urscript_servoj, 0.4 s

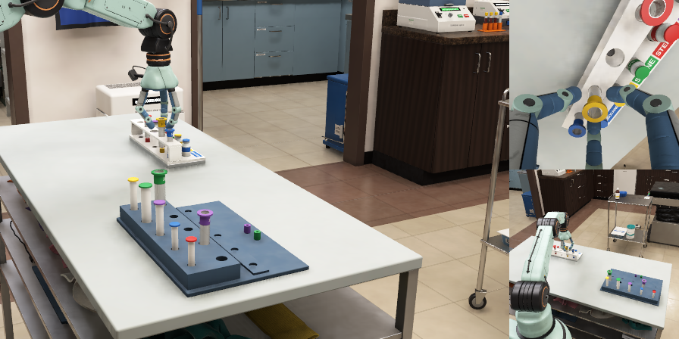R joints -20 59 46 -3 69 23, 639 226 96, 1 -2 -100, 100 -4 2, 34, tips 0 -25 146, 22 12 146, -22 12 147. Torso joints 302. Base. Camera 1 -1417 540, 46 83 -31, 88 -48 2
servoj([-0.3435, 1.0305, 0.8089, -0.0599, 1.1973, 0.4072])
rq_move(193)
set_thumb([0.000, -0.025, 0.146])
set_index([0.022, 0.012, 0.146])
set_middle([-0.022, 0.012, 0.147])
set_torso([0.302])
set_base([0.000, 0.000, 0.0000])

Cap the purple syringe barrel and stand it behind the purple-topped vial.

servoj([-0.3430, 1.0034, 0.8045, -0.0590, 1.2283, 0.4046])
rq_move(190)
set_thumb([0.000, -0.027, 0.146])
set_index([0.023, 0.013, 0.146])
set_middle([-0.023, 0.014, 0.147])
